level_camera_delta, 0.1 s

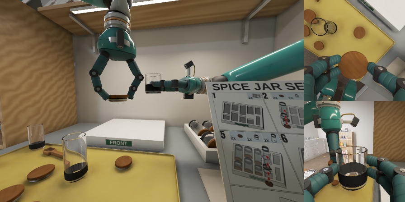R 12 -27 334, -99 -1 -14, -14 0 99, 44, tips 0 -34 145, 12 27 146, -12 27 146. L -85 1 259, -1 100 -1, 90 1 43, 43, tips 0 30 145, 12 -30 146, -12 -30 146. Base. Camera 237, 0 8 100, 100 0 0

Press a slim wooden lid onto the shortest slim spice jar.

R500500500500500500485t500540483i500466486m500467487 L522442509500500500485t500462482i500532489m500532489 B500500500
